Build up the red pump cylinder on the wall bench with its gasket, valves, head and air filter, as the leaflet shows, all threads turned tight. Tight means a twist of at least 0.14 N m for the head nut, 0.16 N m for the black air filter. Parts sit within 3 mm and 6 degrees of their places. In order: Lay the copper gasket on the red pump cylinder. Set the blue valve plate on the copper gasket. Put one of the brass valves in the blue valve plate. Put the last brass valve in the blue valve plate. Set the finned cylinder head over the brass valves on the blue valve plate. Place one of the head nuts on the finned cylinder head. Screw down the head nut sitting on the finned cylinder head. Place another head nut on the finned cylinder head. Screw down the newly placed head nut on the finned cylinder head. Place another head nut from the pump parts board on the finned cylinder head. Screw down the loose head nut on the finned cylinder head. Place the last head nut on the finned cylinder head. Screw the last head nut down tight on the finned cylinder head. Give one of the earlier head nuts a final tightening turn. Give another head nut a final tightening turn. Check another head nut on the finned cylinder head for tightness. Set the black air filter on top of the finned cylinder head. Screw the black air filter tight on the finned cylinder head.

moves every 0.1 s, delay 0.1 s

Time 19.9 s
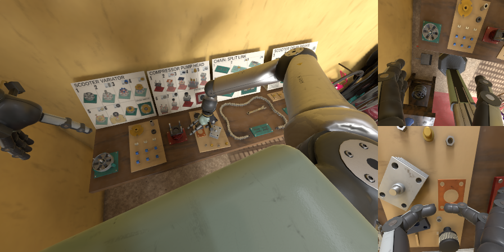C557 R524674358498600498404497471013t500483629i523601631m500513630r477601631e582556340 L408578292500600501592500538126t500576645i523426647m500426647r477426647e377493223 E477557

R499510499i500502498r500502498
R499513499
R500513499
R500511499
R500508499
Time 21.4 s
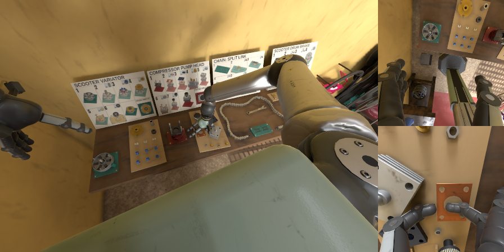C557 R524683358498600498404497471012t500484629i523600631m500514631r477600631e579562340 L408578292500600501592500538126t500576645i523426647m500426647r477426647e377493223 E477557

Rm500495500
Rt500503500m500495500
Rt500500499m500497498
Rt500504497i500500499m500491495r500500499
Rt500507495i500497503m500487491r500497503
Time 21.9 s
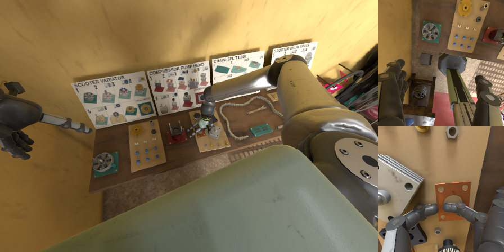C557 R524683358498600498404497471006t500486628i523599632m500510631r477599632e579561340 L408578292500600501592500538126t500576645i523426647m500426647r477426647e377493224 E477557

Rt500509495i500494505m500485490r500494505
Rt500510495i500494504m500484490r500494504
Ri500494504r500494504
Ri500495503r500495503
Ri500493504r500493504
hold
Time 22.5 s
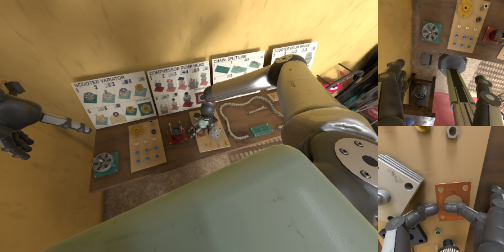C557 R524683358498600498404497471006t500487629i523591638m500510631r477591638e579561340 L408578292500600501592500538126t500576645i523426647m500426647r477426647e377493223 E477557

Ri500493504r500493504
R500498499i500493503r500493504
R500493499
R501486499i500495503
R500476499
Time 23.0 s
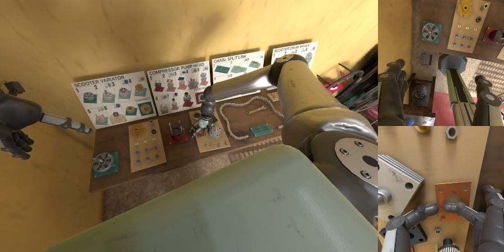C557 R524681358498600498404497471006t500487629i523580644m500510631r477581644e580560340 L408578292500600501592500538126t500576645i523426647m500426647r477426647e377493223 E477557

R498466498501499500500
R496462498500495500500
R492460498500488500500
R484460498500477500500e491475503
R477463497500467500500e481476506
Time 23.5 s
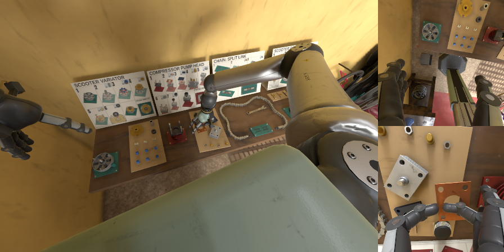C557 R521662358497600498409497459006t500487629i523579645m500510631r477580645e582549340 L408578292500600501592500538126t500576645i523426647m500426647r477426647e377493223 E477557

R467467496499462500500e471478508
R458471495499460500500e461479509
R451475494500459499500
R449480494500460499500
R450486494500459500500
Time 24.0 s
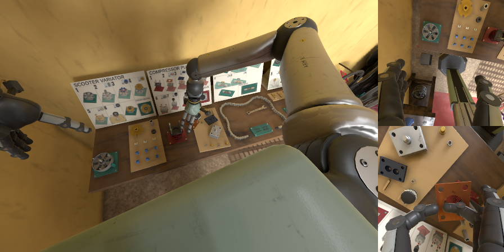C557 R503647356499600497453497412006t500487629i523579645m500510631r477580645e567539343 L408578292500600501592500538126t500576645i523426647m500426647r477426647e377493223 E477557

R456491495500460500500
R466496495500462500500e459492498
R475500496500466501500e468494497
R484505498500476501500e476497497
R493508499500486500500e486504499
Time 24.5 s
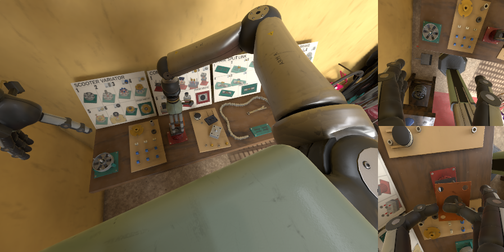C557 R481644354502600497523496403006t500487629i523579645m500510631r477580645e544535343 L408578292500600501592499538126t500576645i523426647m500426647r477426647e378493223 E477557

R499505499e494505500
R501501499
hold
hold
hold
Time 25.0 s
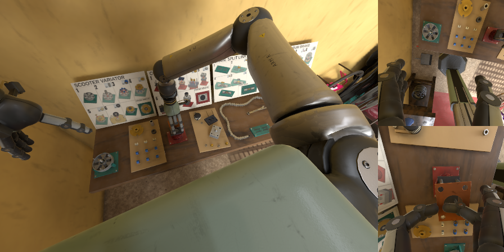C557 R479646354502600497535496406006t500487629i523579645m500510631r477580645e540536343 L408578292500600501592500538126t500576645i523426647m500426647r477426647e377493223 E477557

hold
R502500499
hold
hold
R502499500
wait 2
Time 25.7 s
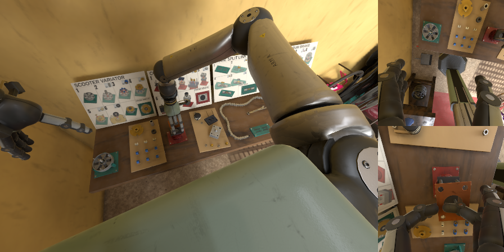C557 R479647354502600497535496406006t500487629i523579645m500510631r477580645e541536343 L408578292500600501592499538126t500576645i523426647m500426647r477426647e377493223 E477557

R500500498501502501500
R499502498502506501500
R499504498502506501500
R500504498501503501500
R501505499
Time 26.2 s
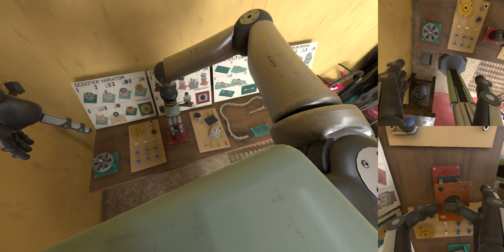C557 R479648353501600499529498404006t500487629i523579645m500510631r477580645e541537343 L408578292500600501592499538126t500576645i523426647m500426647r477426647e377493223 E477557

R501505499
R501504499
R501502499
R501502499
R501502499
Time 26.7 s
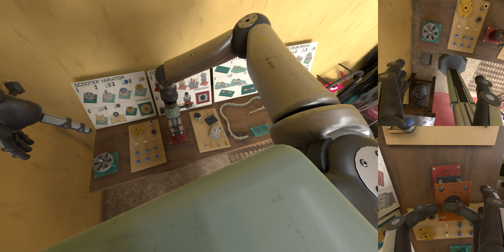C557 R479650353501600499529499404006t500487629i523579645m500510631r477580645e541539344 L408578292500600501592499538126t500576645i523426647m500426647r477426647e377493223 E477557

R502503499
R502504499
R501505499
R501505499
R501505499
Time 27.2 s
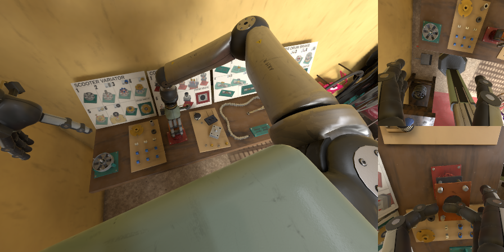C557 R479653353501600499529499404006t500487629i523579645m500510631r477580645e541540344 L408578292500600501592499538126t500576645i523426647m500426647r477426647e377493223 E477557

R501505499
R501505499
R501504499
R501504499
R501505499
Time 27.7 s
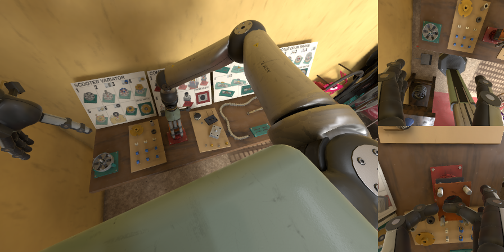C557 R479656353501600499529499404006t500487629i523579645m500510631r477580645e540542344 L408578292500600501592499538126t500576645i523426647m500426647r477426647e377493223 E477557

R501505499
R501505499
R501505499
R501505499
R501505499
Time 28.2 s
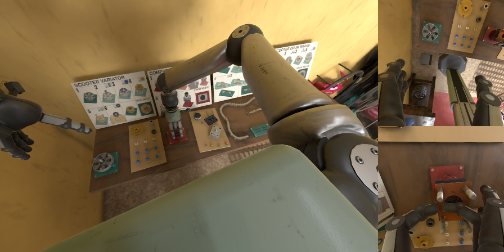C557 R479659353501600499529499404006t500487629i523579645m500510631r477580645e539544344 L408578292500600501592499538126t500576645i523426647m500426647r477426647e377493223 E477557

R501504500
R501504500
R501505499
R501505499
R501503499
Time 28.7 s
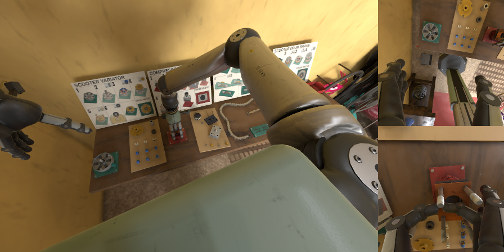C557 R479662353501600499529499404006t500487629i523579645m500510631r477580645e539546344 L408578292500600501592499538126t500576645i523426647m500426647r477426647e377493223 E477557

R501501499
R501501499
hold
hold
Rt500510493i500501499m500485490
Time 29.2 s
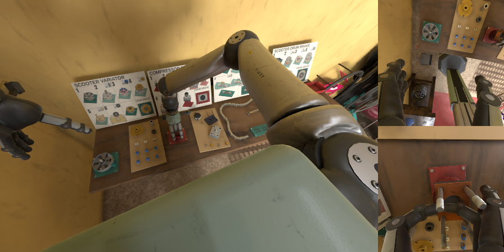C557 R479663353501600499529499404006t500487629i523579645m500510631r477580645e538547344 L408578292500600501592499538126t500576645i523426647m500426647r477426647e377493223 E477557

Rt500505497m500492496
Rt500499500i500500501m500499500
Ri500500501m500501500
Ri500499501
Rt500498500i500495502m500502500
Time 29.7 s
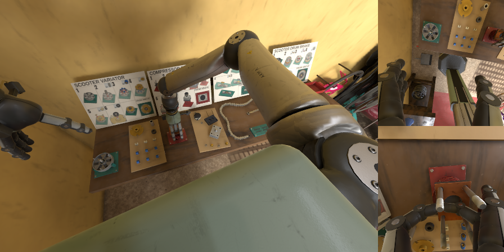C557 R479663353501600499529499404006t500486629i523581645m500510631r477580645e538547344 L408578292500600501592499538126t500576645i523426647m500426647r477426647e377493223 E477557

Rt500498500i500499500m500503500
Rt500495500m500504500
Rt500497500i500504497
Ri500504496
Ri500505496
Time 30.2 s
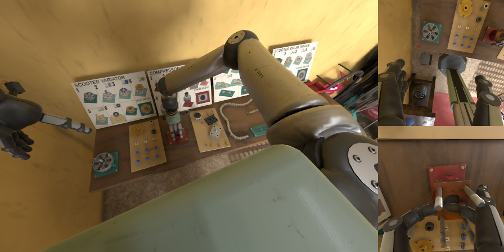C557 R478663353501600499528499404014t500482629i523575648m500514631r477580645e538547344 L408578292500600501592499538126t500576645i523426647m500426647r477426647e378493224 E477557

Ri500504496m500501500
Ri500503498
R501496500i500501500
R501492499i500499501
R501488499
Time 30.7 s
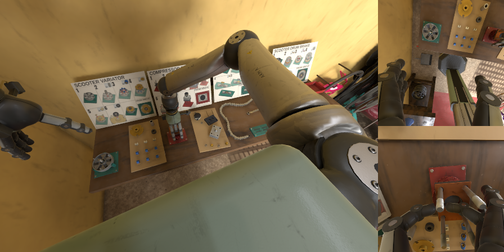C557 R479663353501600499529499404016t500482629i523580644m500515631r477580644e538547344 L408578292500600501592500538126t500576645i523426647m500426647r477426647e377493223 E477557

R501486499i500510495r500510494
R501489499t500501500i500515491r500514492
R501495499i500517489r500514492
Ri500513490r500512492
Ri500509493r500509493
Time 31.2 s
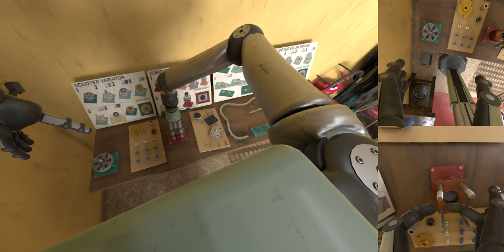C557 R479658353501600499529499404015t500482629i523592637m500515631r477593637e540544344 L408578292500600501592499538126t500576645i523426647m500426647r477426647e377493223 E477557

Ri500506495m500500499r500504497
Rt500497503i500501499m500503502r500499500
Rt500484513i500493506m500516512r500492506
Rt500465518i500482512m500538518r500484510
Rt500451514i500477514m500550513r500479512
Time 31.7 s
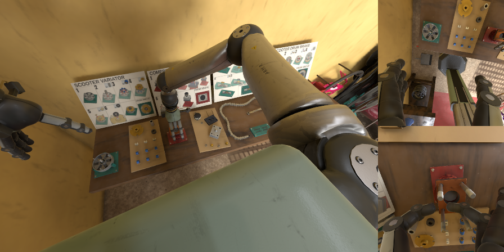C557 R479658353501600499529499404023t500479633i523600632m500520635r477596634e540544344 L408578292500600501592499538126t500576645i523426647m500426647r477426647e377493223 E477557

Rt500458505i500479511r500482509
Rt500472498
Rt500485496m500511497
Rt500493498m500506498
hold
